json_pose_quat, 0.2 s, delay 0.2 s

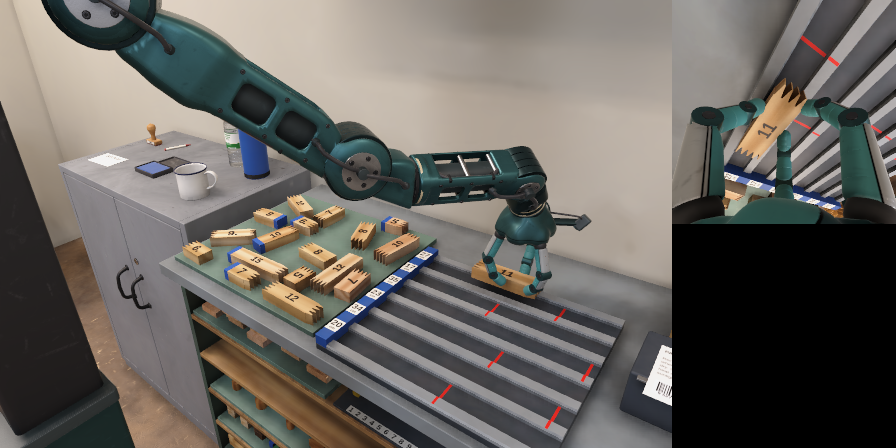R 580 -289 59, 0 0 -100, -100 -5 0, 44, tips 0 -33 152, 26 15 152, -24 14 151. Base. Camera -181 -561 579, 64 61 -46, 67 -74 -5
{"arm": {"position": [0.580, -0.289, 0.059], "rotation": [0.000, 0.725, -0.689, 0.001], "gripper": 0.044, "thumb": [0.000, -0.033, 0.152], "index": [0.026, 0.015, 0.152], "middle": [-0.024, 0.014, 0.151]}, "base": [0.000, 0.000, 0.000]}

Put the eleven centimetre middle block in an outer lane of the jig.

{"arm": {"position": [0.580, -0.291, 0.041], "rotation": [0.000, 0.735, -0.678, 0.001], "gripper": 0.028, "thumb": [0.000, -0.023, 0.149], "index": [0.021, 0.006, 0.149], "middle": [-0.025, 0.009, 0.150]}}
